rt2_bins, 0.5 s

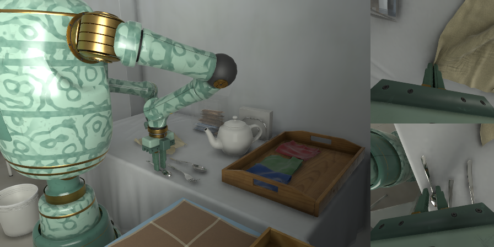R 293 -134 20, 0 3 -100, 100 -3 0, 18. L 576 159 24, 28 -9 -96, -96 -2 -28, 2. Base. Camera -332 -884 495, 68 66 -31, 69 -72 -5

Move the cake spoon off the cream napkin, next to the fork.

0 129 129 147 128 128 128 213 128 128 128 128 128 128 248 128 128 128
